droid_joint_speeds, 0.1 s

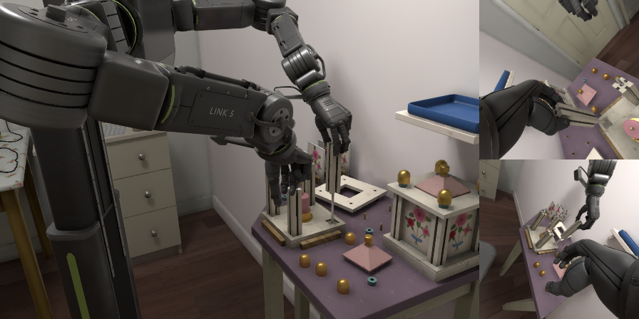R joints 100 81 -125 131 87 -34 -21, 367 -219 220, 0 0 -100, 43 90 0, 33, tips 13 16 105, 20 62 105, 5 62 105, -8 34 56, -17 33 50. L joints 91 31 -113 111 49 -39 36, 488 6 216, 18 8 -98, -47 88 -2, 18, tips 12 -24 104, 20 -54 105, 5 -55 105, -8 -36 47, -18 -35 43. Torso joints 847. Base. Camera 352 -877 555, -8 92 -37, 100 6 -6

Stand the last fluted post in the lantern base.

[0.01, 0.01, 0.01, 0.01, 0.02, -0.02, -0.01, 0.60, 0.000, 0.000, 0.000, 0.000, 0.000, 0.000, 0.000, 0.000, 0.000, 0.000, 0.000, 0.000, 0.000, 0.000, 0.000, -0.14, -0.16, -0.31, -0.48, 0.39, 0.60, -0.21, 0.96, 0.000, 0.000, 0.000, 0.000, 0.000, 0.000, 0.000, 0.000, 0.000, 0.000, 0.000, 0.000, 0.000, 0.000, 0.000, -0.005, 0.000, 0.000, 0.00]
